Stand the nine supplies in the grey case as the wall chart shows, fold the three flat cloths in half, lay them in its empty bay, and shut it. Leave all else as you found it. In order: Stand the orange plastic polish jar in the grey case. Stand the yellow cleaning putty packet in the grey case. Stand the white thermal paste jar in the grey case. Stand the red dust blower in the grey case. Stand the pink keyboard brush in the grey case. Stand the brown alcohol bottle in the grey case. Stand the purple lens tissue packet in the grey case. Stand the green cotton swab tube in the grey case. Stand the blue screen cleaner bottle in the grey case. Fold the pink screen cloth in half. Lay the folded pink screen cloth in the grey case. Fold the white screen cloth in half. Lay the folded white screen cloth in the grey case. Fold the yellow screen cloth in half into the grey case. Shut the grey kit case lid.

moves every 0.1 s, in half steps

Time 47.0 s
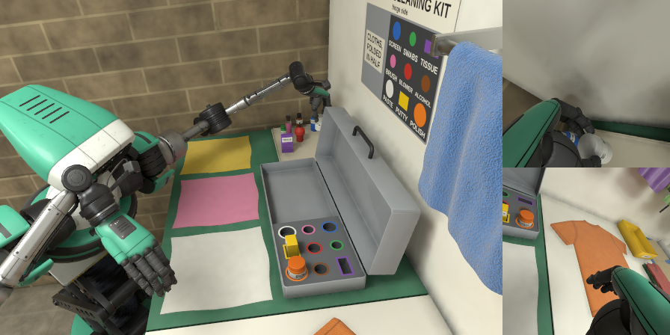C534 R435636369500600500581500442096t515488623i521606624m504606625r487607622l472604602e365628328 L551649550500600501427501432028t515476625i524434626m506433626r490458557l478458552e455636540

L449482447500518500500t501487497i499506498m500508497r500499499
L444490440500518500500t500487497r500499499
L440494436499518503500e470518527
L439496434499520503500e474518521
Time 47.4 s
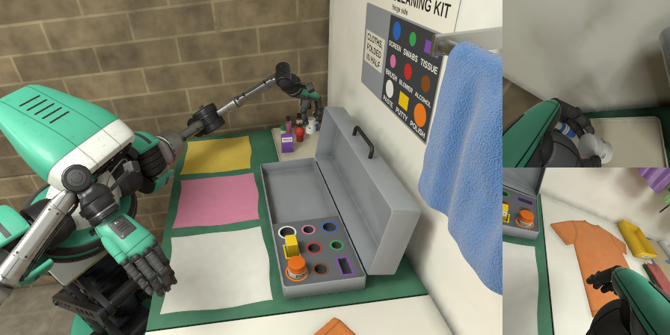C534 R435636370500600500581500442096t515488623i521606624m504606625r487607622l472604602e365628328 L540646538501600501419501441028t515476624i524434625m506433625r490457556l478458551e448639546

L444496434499520503500e479516517
L446496433498518501500e482512514
L451498431498518501500e488508509
L456500427499520503500e494504507
